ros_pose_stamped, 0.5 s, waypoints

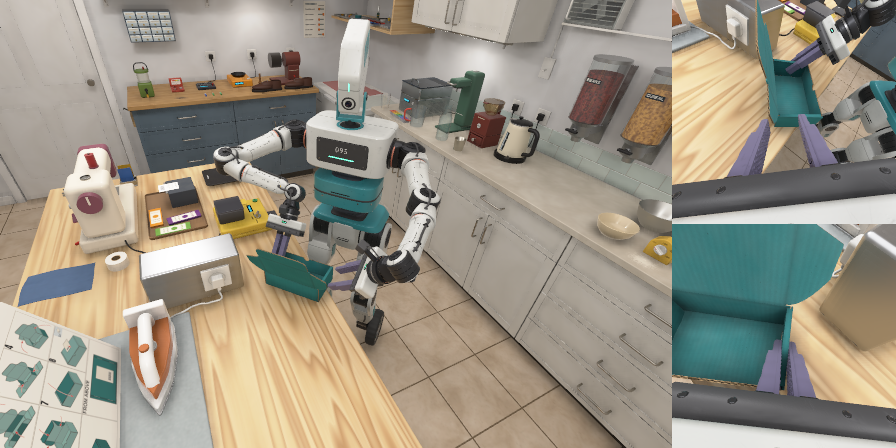R 507 -87 38, 62 0 -79, 0 -100 0, 9. L 583 173 153, -23 -71 -67, -94 0 33, 45. Base. Camera 1253 421 874, -75 -29 -59, -39 92 4
right_pose: {position: {x: 0.5068, y: -0.0868, z: 0.0381}, orientation: {x: -0.945, y: 0.000, z: -0.326, w: 0.000}}
right_gripper: {position: 0.0087}
left_pose: {position: {x: 0.5833, y: 0.1725, z: 0.1530}, orientation: {x: 0.688, y: -0.599, z: 0.159, w: 0.377}}
left_gripper: {position: 0.0448}
base: {forward: 0.0000, left: 0.0000, turn_left: 0.000}

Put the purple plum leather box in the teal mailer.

right_pose: {position: {x: 0.5044, y: -0.0869, z: 0.0420}, orientation: {x: -0.947, y: -0.001, z: -0.321, w: 0.002}}
right_gripper: {position: 0.0397}
left_pose: {position: {x: 0.5839, y: 0.1725, z: 0.1532}, orientation: {x: 0.689, y: -0.599, z: 0.159, w: 0.376}}
